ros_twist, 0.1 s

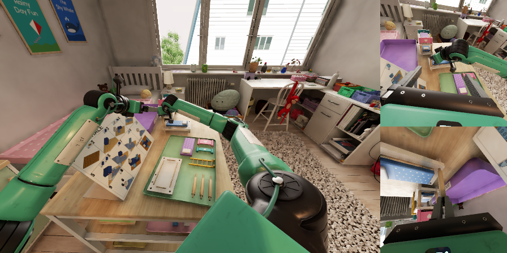R 802 -481 153, 70 -14 -70, 20 98 0, 7. L 656 -297 321, 33 -82 -47, -93 -37 0, 110. Base. Head -45 34. Camera 108 -55 581, 59 -59 -55, -71 -71 0

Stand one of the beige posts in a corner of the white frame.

right_twist: {linear: {x: -0.003, y: 0.003, z: -0.036}, angular: {x: -0.02, y: -0.02, z: 0.00}}
right_gripper: {position: 0.000}
left_twist: {linear: {x: -0.004, y: 0.000, z: 0.001}, angular: {x: 0.00, y: 0.00, z: 0.00}}
left_gripper: {position: 0.110}
cmd_vel: {linear: {x: 0.000, y: 0.000}, angular: {z: 0.00}}
head: {pan: 0.00, tilt: 0.00}
